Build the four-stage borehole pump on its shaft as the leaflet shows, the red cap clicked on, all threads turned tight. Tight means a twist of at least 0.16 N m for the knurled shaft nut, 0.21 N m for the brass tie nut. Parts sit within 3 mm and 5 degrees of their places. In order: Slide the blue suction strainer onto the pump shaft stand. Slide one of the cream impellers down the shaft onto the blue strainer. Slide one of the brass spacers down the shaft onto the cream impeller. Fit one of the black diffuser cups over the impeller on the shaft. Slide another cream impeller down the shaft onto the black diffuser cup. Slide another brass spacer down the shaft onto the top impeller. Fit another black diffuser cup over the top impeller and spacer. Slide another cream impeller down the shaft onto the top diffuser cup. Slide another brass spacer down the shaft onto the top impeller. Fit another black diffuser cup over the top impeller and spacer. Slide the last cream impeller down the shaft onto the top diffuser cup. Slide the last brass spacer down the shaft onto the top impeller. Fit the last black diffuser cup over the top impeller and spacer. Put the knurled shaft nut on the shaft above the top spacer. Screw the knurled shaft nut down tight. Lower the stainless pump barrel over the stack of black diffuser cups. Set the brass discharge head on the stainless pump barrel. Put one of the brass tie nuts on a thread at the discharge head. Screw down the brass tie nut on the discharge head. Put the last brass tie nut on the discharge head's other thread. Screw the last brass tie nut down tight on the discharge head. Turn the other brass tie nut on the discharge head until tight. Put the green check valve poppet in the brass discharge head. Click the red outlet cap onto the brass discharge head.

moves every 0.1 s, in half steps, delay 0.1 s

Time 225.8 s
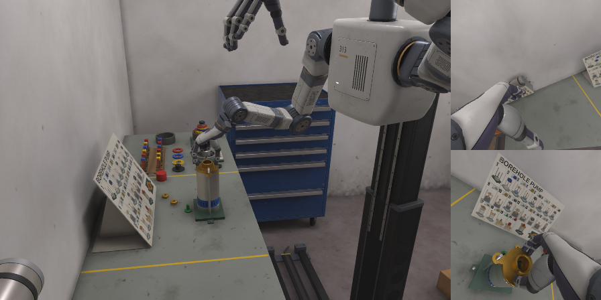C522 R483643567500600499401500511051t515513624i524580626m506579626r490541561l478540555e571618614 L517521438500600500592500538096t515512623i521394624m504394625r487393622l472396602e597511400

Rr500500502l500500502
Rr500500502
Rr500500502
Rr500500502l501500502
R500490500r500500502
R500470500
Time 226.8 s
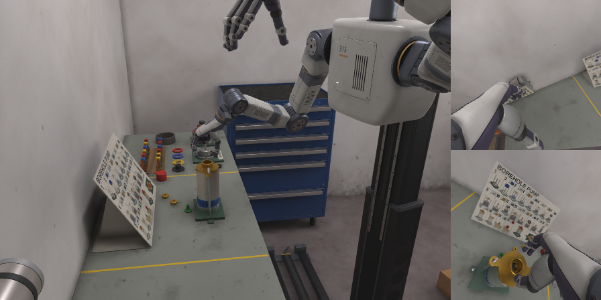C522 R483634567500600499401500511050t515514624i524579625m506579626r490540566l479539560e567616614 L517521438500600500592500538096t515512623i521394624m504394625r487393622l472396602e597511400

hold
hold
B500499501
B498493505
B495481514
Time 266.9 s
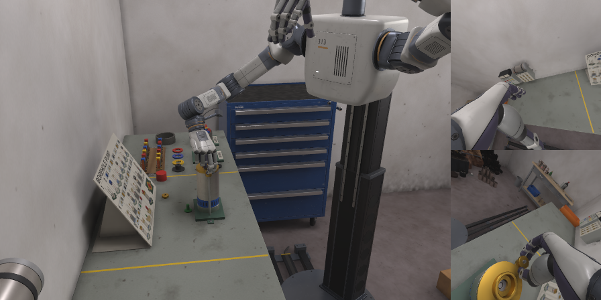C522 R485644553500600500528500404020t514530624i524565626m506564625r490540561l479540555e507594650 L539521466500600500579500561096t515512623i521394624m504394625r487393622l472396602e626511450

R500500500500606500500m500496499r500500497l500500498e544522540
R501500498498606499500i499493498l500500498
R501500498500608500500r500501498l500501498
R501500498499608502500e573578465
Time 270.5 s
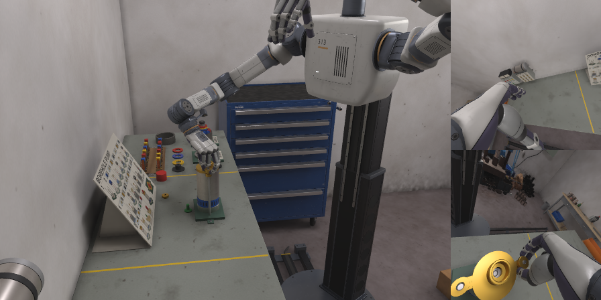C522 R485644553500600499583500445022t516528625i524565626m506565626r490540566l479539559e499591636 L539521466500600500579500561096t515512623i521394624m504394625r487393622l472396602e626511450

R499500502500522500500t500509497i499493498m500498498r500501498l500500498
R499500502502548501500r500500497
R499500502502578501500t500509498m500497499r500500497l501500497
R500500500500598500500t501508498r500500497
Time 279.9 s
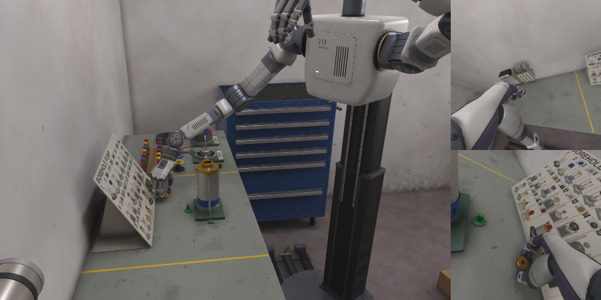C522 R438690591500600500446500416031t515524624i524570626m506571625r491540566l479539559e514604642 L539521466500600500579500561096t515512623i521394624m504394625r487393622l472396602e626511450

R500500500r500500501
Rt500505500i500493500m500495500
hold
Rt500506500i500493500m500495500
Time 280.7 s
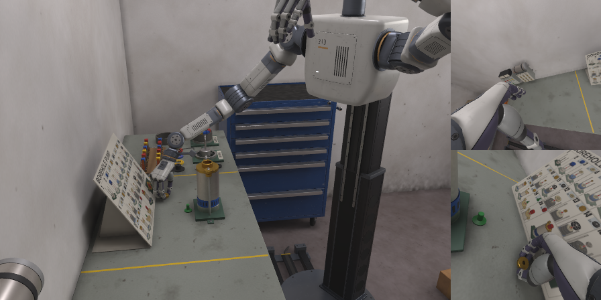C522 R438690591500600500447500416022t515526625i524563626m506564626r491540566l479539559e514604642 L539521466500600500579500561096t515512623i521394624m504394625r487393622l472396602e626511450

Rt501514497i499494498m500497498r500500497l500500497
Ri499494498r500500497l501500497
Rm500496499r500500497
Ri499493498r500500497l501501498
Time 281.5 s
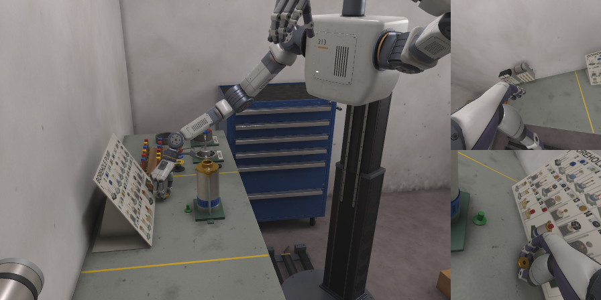C522 R438690591500600500446500416020t515529625i524562626m507564625r490540559l479540554e514604642 L539521466500600500579500561096t515512623i521394624m504394625r487393622l472396602e626511450

R500468500500494500500t502513497r500501498l500501498
R500448500500480500500
R499432502500466500500
R504420500500452500500r499501499l500501499
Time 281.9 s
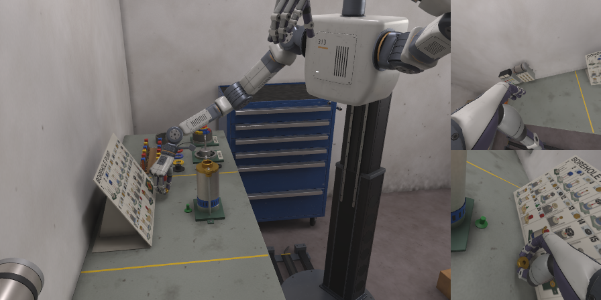C522 R438681591500600500458500409020t515529625i524562626m507564625r491541558l479541552e513601647 L539521466500600500579500561096t515512623i521394624m504394625r487393622l472396602e626511450

R510414497500444500500
R524418495498442499500
R539424490498440499500r500501499
R553428487498438499500
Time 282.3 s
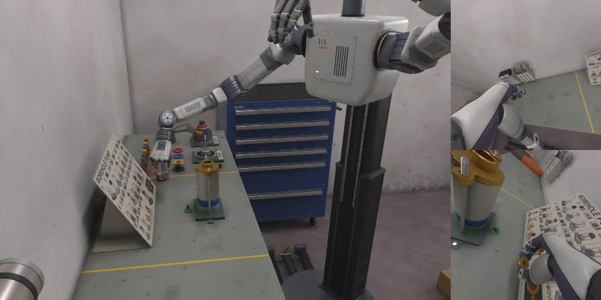C522 R443665590500600500496500400020t515529625i524562626m507564625r490542557l478542551e509595651 L539521466500600500579500561096t515512623i521394624m504394625r487393622l472396602e626511450

R560430486500438500500
R564434487501438498500
R567436484501438498500
R570438483501438498500
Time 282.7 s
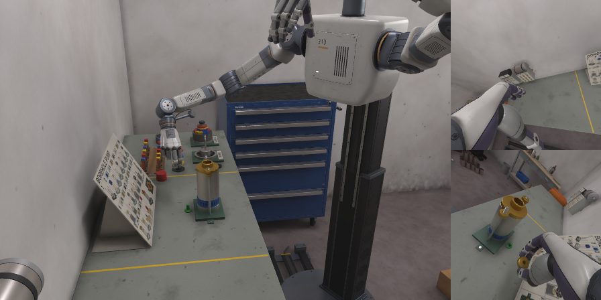C522 R455651587499600500538500408020t515529625i524562626m507564625r490542556l478542551e507591655 L539521466500600500579500561096t515512623i521394624m504394625r487393622l472396602e626511450

R572440482501438498500
R574440483499438497500e486478503
R575440481498438499500
R571446484500442500500
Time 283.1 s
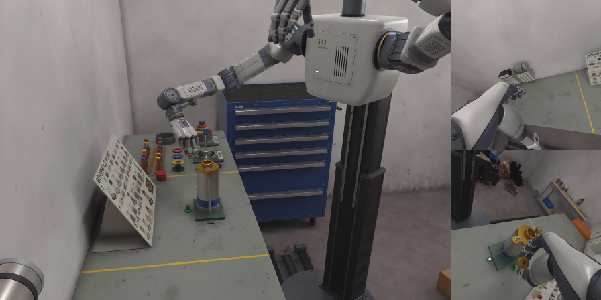C522 R470639584499600499573500432020t515529625i524562626m507564625r490542556l478542551e505586656 L539521466500600500579500561096t515512623i521394624m504394625r487393622l472396602e626511450

R567450484501446498500
R551462486501460498500
R535474488501472498500
R518488494
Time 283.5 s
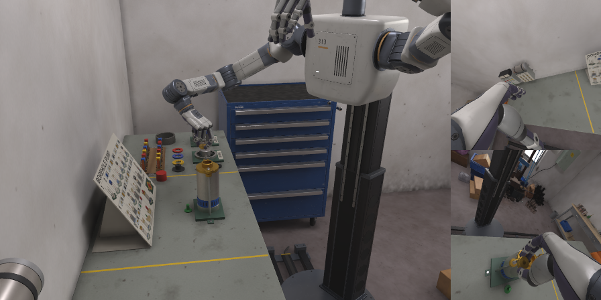C522 R481631581499600500590500457020t515529625i524562626m507564625r490542556l478542551e503585654 L539521466500600500579500561096t515512623i521394624m504394625r487393622l472396602e626511450

hold
R502500501
hold
R500500500500498500500
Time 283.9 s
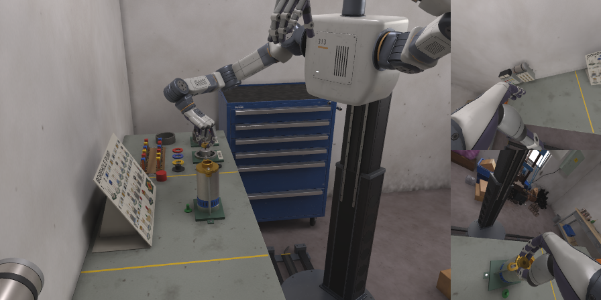C522 R481631581500600500591500458020t515529625i524562626m507564625r490542556l478542551e503585654 L539521466500600500579500561096t515512623i521394624m504394625r487393622l472396602e626511450

hold
hold
hold
hold
R500512500
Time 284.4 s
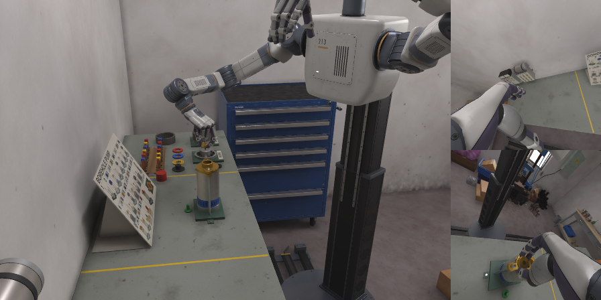C522 R481631581500600500591500459020t515529625i524562626m507564625r490542556l478542551e503585654 L539521466500600500579500561096t515512623i521394624m504394625r487393622l472396602e626511450

R501526498
R503536499
R500534500
R500528500
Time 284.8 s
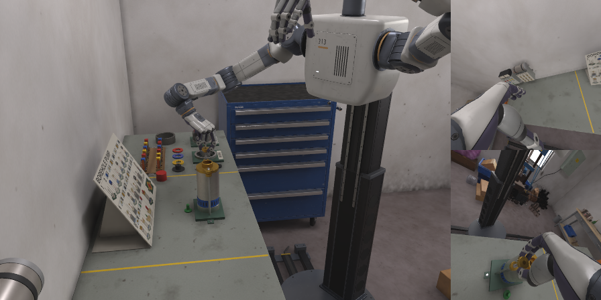C522 R482637581500600500591500459020t515529625i524562626m507564625r490542556l478542551e504587653 L539521466500600500579500561096t515512623i521394624m504394625r487393622l472396602e626511450

R500520500
R500516500
R500516500
R500516500
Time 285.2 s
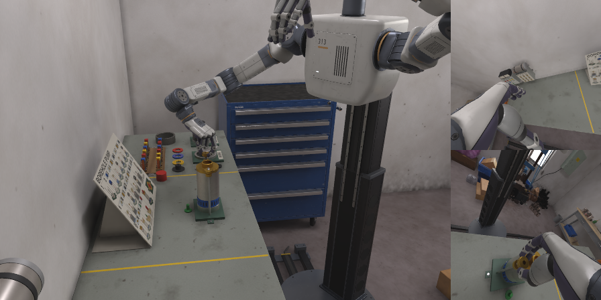C522 R481641581500600500591500459020t515529625i524562626m507564625r490542556l478542551e504589652 L539521466500600500579500561096t515512623i521394624m504394625r487393622l472396602e626511450

R500514500500504500500
R500508500500526500500
R500502500500552500500
R500500500499582502500
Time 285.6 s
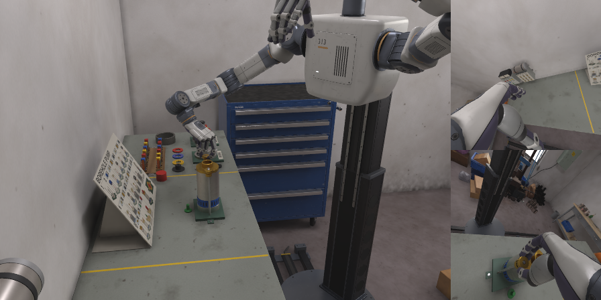C522 R482643581500600500583500444020t515529625i525562626m507565625r490542556l478542551e507589656 L539521466500600500579500561096t515512623i521394624m504394625r487393622l472396602e626511450

R500500500500602500500
R500500500498614499500
R498502499498618499500
R499500497497614501500t503512497i498492498r500501499e568510556
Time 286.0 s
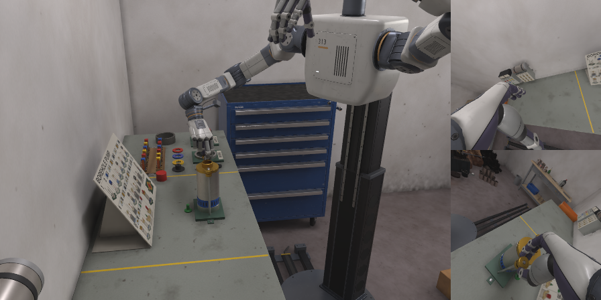C522 R482643581500600500522500402020t514529625i525562626m507565625r490542556l478542551e516584672 L539521466500600500579500561096t515512623i521394624m504394625r487393622l472396602e626511450

R499500497499612502500e600572519
R498500499500614500500e617606488
R497502501500616500500
R498502499500618500500
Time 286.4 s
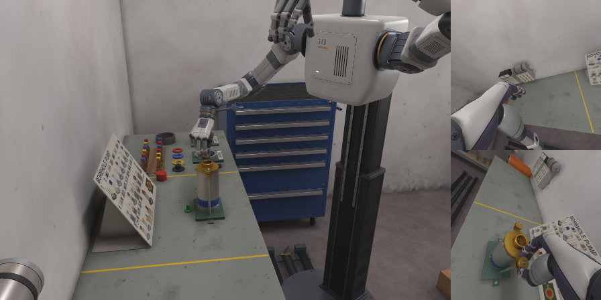C522 R482643581500600499447500415020t515528625i524562626m507564625r490543556l478542551e536601672 L539521466500600500579500561096t515512623i521394624m504394625r487393622l472396602e626511450

R497500501500618500500e596606403
R497502501500620500500
R497502501503618499500
R498500499503600499500
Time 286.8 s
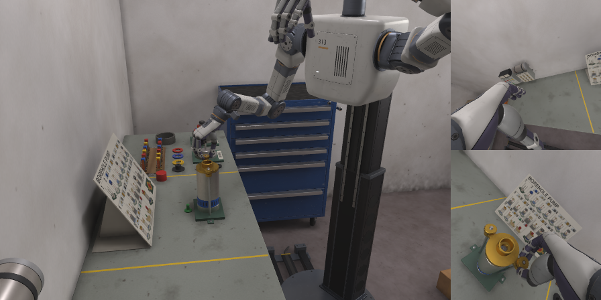C522 R482643581500600498402500481020t516528625i524562626m507564625r490543556l478542551e554620650 L539521466500600500579500561096t515512623i521394624m504394625r487393622l472396602e626511450

R498500499503578499500t501511497i499494498m499497499
R499500502502544501500t501504499i500498499m500499499
Rt501499500i500501500m500501500
Rt501497500i500504500m501503500
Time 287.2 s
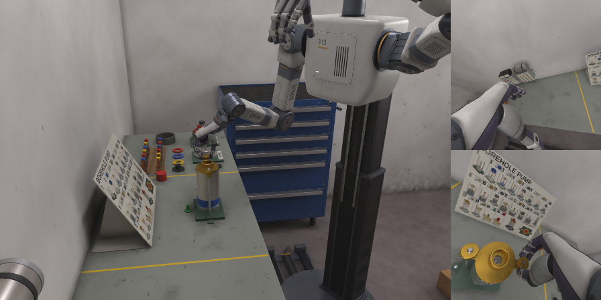C522 R481643581500600499402500518021t515527625i525563626m506565625r490543556l478542551e557624636 L539521466500600500579500561096t515512623i521394624m504394625r487393622l472396602e626511450

Rt500495500i499505500m500505500
Rt500493499i500510499m500507500r500499502l500500502
Rt500496499i500507499m500504500r500498506l500499504
Rt500499500i500504500r500499504l501498506
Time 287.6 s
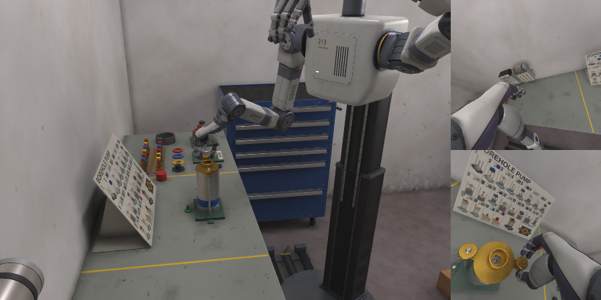C522 R481643581500600499401500517036t516521624i524572625m507571625r490542558l478541553e557624636 L539521466500600500579500561096t515512623i521394624m504394625r487393622l472396602e626511450

Ri499500500r500499507l500499504
R500500500500498500500l500500503
R500500500500478500500i500499500r500499504l500500502e490490530
R500500500500454500500r500500502
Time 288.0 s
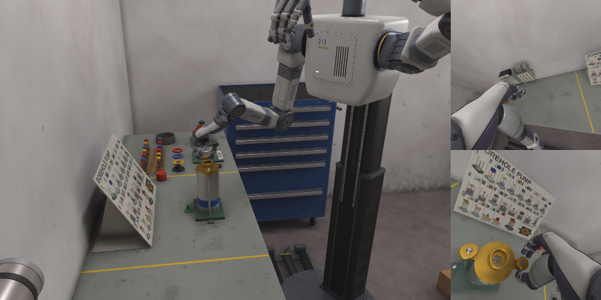C522 R481643581500600499401500512035t516522625i523572625m507571625r490540565l478540558e557624638 L539521466500600500579500561096t515512623i521394624m504394625r487393622l472396602e626511450

R500500500500424500500
R501500503500404500500l500499501
R499498502500390500500
R500498500498386499500l501499501
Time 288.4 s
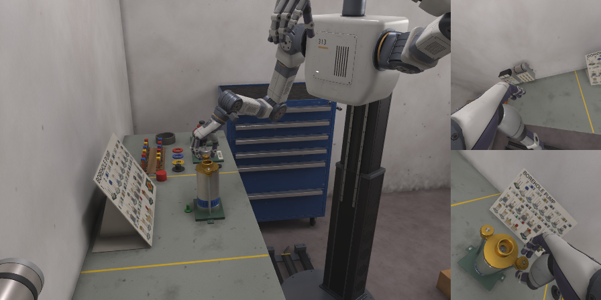C522 R482643581500600501412501452035t516522625i524571625m507571625r490540566l478539559e548614659 L539521466500600500579500561096t515512623i521394624m504394625r487393622l472396602e626511450

R500498500498386499500
R500500500498386499500
R498500499498388499500e402406538
R497500501498390499500
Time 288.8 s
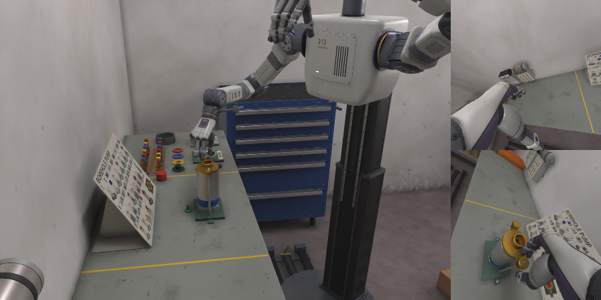C522 R482643581500600501472501404035t516522625i524571625m507571625r490540566l479539560e529594674 L539521466500600500579500561096t515512623i521394624m504394625r487393622l472396602e626511450

R497498501496386498500e428470470
R498498499498386499500t499505500i500495500m499496501
R501498498498386499500t499506500
R501500498498390499500i500495500m500495500
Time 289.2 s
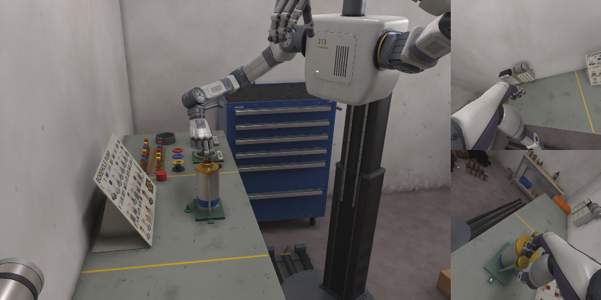C522 R482643581499600500548500412028t515525625i524568625m506568626r490540566l479539560e515590665 L539521466500600500579500561096t515512623i521394624m504394625r487393622l472396602e626511450

R498500499499404497500t500505500i500495500m500494500
R499500497501426498500t500505500i500495500m500494500
R500500500502458501500t500500499i500497500m500499500
R502500501502486501500t500504499i499497499m500499499
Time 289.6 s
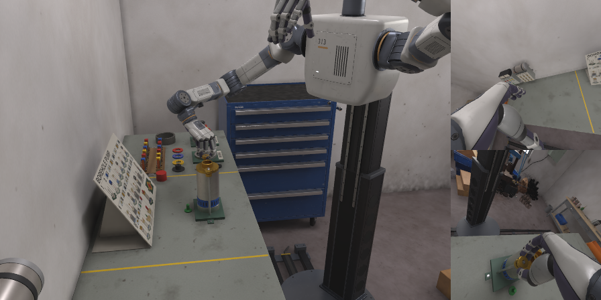C522 R481643581500600499586499449021t515528625i524565626m506564626r490540566l479539560e507591654 L539521466500600500579500561096t515512623i521394624m504394625r487393622l472396602e626511450

R501500503500518500500t501509497i499495498m500498498r500500497l500500498
R499500502500546500500t501513497i499494498m500495498
R499500502500576500500t502512497m500496498r500500497l501500497
R501500503500598500500i499494498m500495498r500500497l501501497
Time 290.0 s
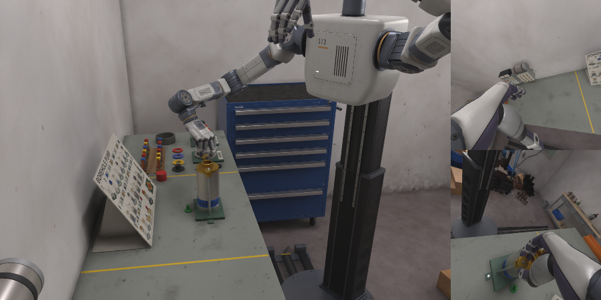C522 R481643581500600500569500427020t514529624i524564625m506564625r490540563l479539557e511591660 L539521466500600500579500561096t515512623i521394624m504394625r487393622l472396602e626511450

R502500501500610500500r500500497
R502500501500614500500i499493498r500500497l500500498e560490570
R500500500500612500500r500500497l500500498e563502556
R501498498498610499500e583544525
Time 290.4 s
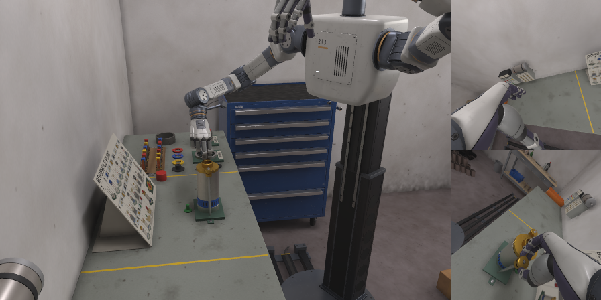C522 R481643581500600500499500400019t514529624i524564625m506564625r490540560l479539554e523590673 L539521466500600500579500561096t515512623i521394624m504394625r487393622l472396602e626511450

R503500499499610502500t504511497r500501497l500501498e597576495
R502500501499612502500
R500500500500614500500e601602433
R501500498500614500500r499501499l500501499
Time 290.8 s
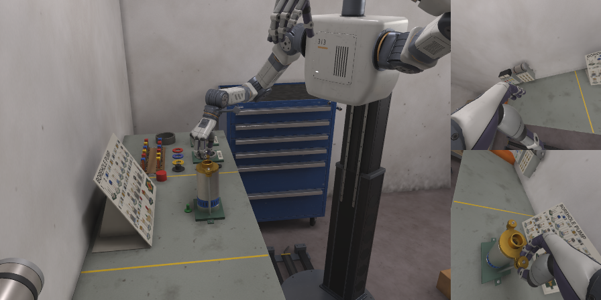C522 R481643581501600499430500428019t514529624i524564625m506563625r491541557l479540552e542606668 L539521466500600500579500561096t515512623i521394624m504394625r487393622l472396602e626511450

R501500498502618501500
R499498497502614501500
R499498497502600501500m500496499r500501499l500501499
R499498497502578501500t503510498i499494499m500497499
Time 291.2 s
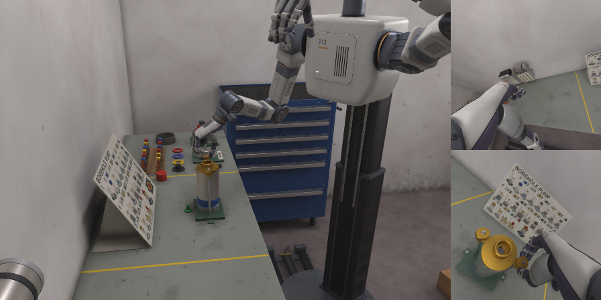C522 R482643581500600499400500496019t515529624i524564625m506563625r490542556l478542551e556622644 L539521466500600500579500561096t515512623i521394624m504394625r487393622l472396602e626511450

R499498497502548501500t501504499i499498499m500499499
Rt500499500i500501500m500501500r500499501l500499501
Rt500498500i500503500m500503500
Rt501496500i500505500m500505500
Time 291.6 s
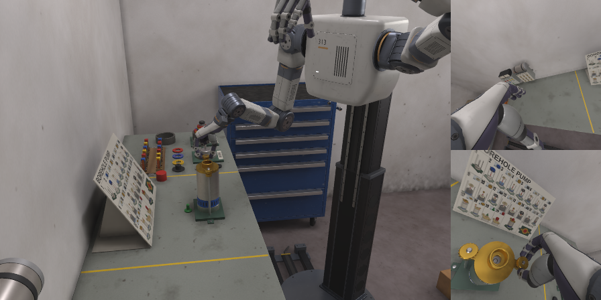C522 R481643581500600499402500517023t514527624i524565625m506564625r490542557l478541552e557624636 L539521466500600500579500561096t515512623i521394624m504394625r487393622l472396602e626511450

R500500500t501495500i500506500m500507500r500500503l501499502
Rr500499503l501499504
Rl500499503
R500500500500490500500r500499505l501498503
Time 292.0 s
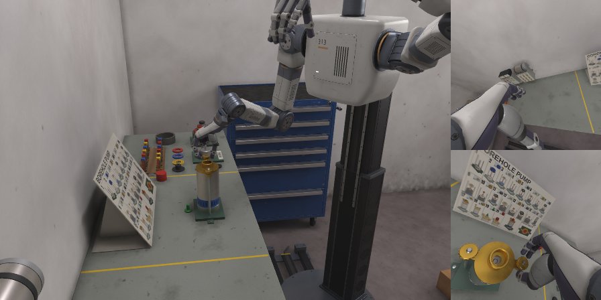C522 R481643581500600500402500517034t515522624i524571625m506571625r490541560l478540555e557624636 L539521466500600500579500561096t515512623i521394624m504394625r487393622l472396602e626511450

R500500500500468500500r500500505l501498503
R499500502500440500500r500500504e478474580
R499500502500412500500t500501500r500500502l500500502
R499500502500396500500r500500502
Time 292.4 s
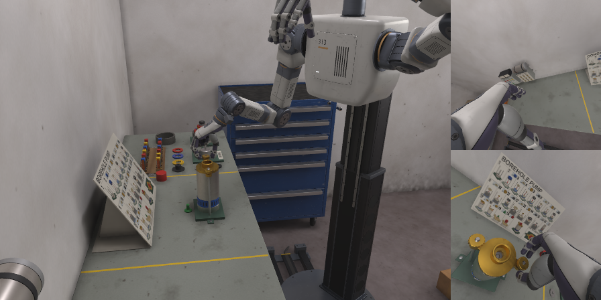C522 R481643581500600500402500481034t515522624i524571625m506571625r490540565l479538558e553620649 L539521466500600500579500561096t515512623i521394624m504394625r487393622l472396602e626511450

R500500500498388499500
R500500500498386499500l500501501
R500498500498386499500
R500500500498388499500e401396557
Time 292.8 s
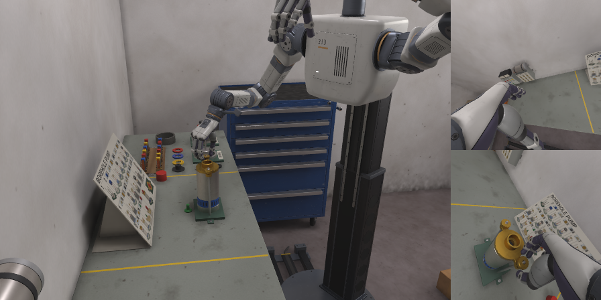C522 R482643581500600501445501417034t515523624i524571625m506571625r490540566l478539559e537601671 L539521466500600500579500561096t515512623i521394624m504394625r487393622l472396602e626511450

R497498501498386499500e407418522
R497498501498388499500
R498498499498386499500
R498498499498386499500t500505500i499495500m500496500e438504436
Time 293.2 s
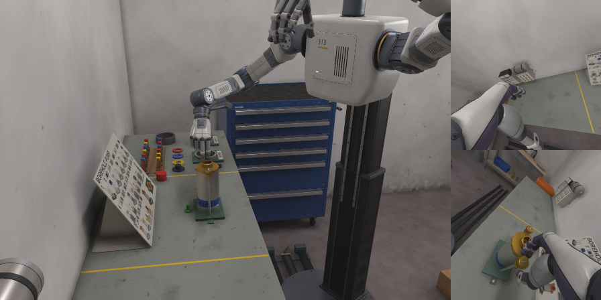C522 R481643581499600501520501402033t515523624i524571625m506571625r490540566l478539559e520589671 L539521466500600500579500561096t515512623i521394624m504394625r487393622l472396602e626511450

R501500498499386497500
R501500498499394497500t500505500i500495500m500496501
R501500498500412500500t500504500i500495500m500496500
R500500500500438500500t500504500i500495500m500495500
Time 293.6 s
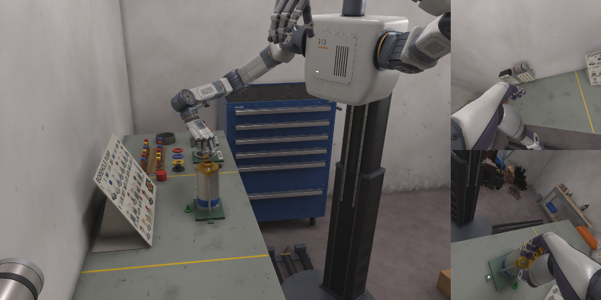C522 R481643581500600499580500439023t515528624i524566626m506566625r490540566l478539559e509592656 L539521466500600500579500561096t515512623i521394624m504394625r487393622l472396602e626511450

R500500500502468501500t500499500i500500499m500495500
R499500502500500500500t500503499i500498499m500499499
R499500502500530500500t500508498i499496499m500498499r500500498l501500499
R499500502501558498500t500511497i499494499m500497498r500500497l501500497
